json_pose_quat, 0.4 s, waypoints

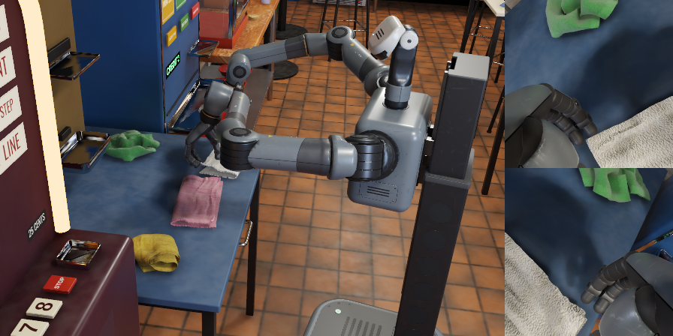R 618 -226 814, -33 -7 -94, 92 21 -34, 46, tips 17 15 124, 26 78 125, 6 78 124, -15 78 121. L 593 -4 817, -32 -7 -94, -92 -22 33, 46, tips 17 -16 123, 26 -78 125, 6 -78 125, -15 -78 121. Base. Camera -99 1521 1705, 29 -83 -48, -94 -35 3
{"right": {"position": [0.618, -0.226, 0.814], "rotation": [0.108, -0.616, -0.769, 0.133], "gripper": 0.046, "thumb": [0.017, 0.015, 0.124], "index": [0.026, 0.078, 0.125], "middle": [0.006, 0.078, 0.124], "ring": [-0.015, 0.078, 0.121]}, "left": {"position": [0.593, -0.004, 0.817], "rotation": [0.130, 0.775, -0.609, -0.105], "gripper": 0.046, "thumb": [0.017, -0.016, 0.123], "index": [0.026, -0.078, 0.125], "middle": [0.006, -0.078, 0.125], "ring": [-0.015, -0.078, 0.121]}, "base": [0.000, 0.000, 0.000]}

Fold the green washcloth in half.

{"right": {"position": [0.621, -0.225, 0.844], "rotation": [0.104, -0.616, -0.770, 0.129], "gripper": 0.047, "thumb": [0.017, 0.016, 0.124], "index": [0.027, 0.078, 0.125], "middle": [0.006, 0.079, 0.124], "ring": [-0.015, 0.078, 0.122]}, "left": {"position": [0.596, -0.004, 0.846], "rotation": [0.127, 0.776, -0.609, -0.103], "thumb": [0.017, -0.016, 0.124], "index": [0.026, -0.079, 0.125], "ring": [-0.015, -0.079, 0.121]}}
